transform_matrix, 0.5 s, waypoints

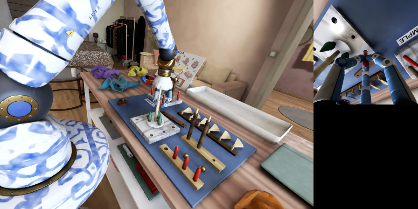R 517 152 84, 0 -1 -100, 94 35 0, 7, tips 0 -11 146, 9 5 146, -11 6 146. Base. Camera 129 -324 408, 54 70 -47, 82 -55 14
matrix: -0.352 0.936 -0.001 0.517 0.936 0.352 -0.009 0.152 -0.008 -0.004 -1.000 0.084; gripper: 0.007; thumb: 0.000 -0.011 0.146; index: 0.009 0.005 0.146; middle: -0.011 0.006 0.146
base: 0.000 0.000 0.000

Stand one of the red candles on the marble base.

matrix: -0.352 0.936 0.010 0.516 0.936 0.352 -0.011 0.151 -0.014 0.005 -1.000 0.067; gripper: 0.000; thumb: 0.000 0.002 0.138; index: -0.009 -0.005 0.134; middle: 0.006 -0.004 0.134
